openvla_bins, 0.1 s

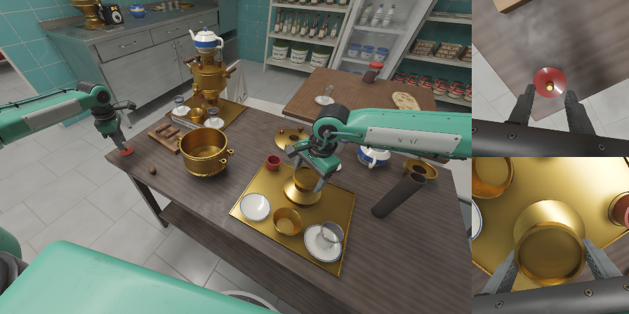R 221 65 588, 0 69 72, -46 -64 61, 83. L -454 -55 751, 0 69 72, 31 69 -66, 40. Base. Head 15 46. Camera 1278, 0 -69 -72

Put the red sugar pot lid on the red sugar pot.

128 130 131 128 128 128 161 128 132 132 128 128 128 94 128 128 128 128 128
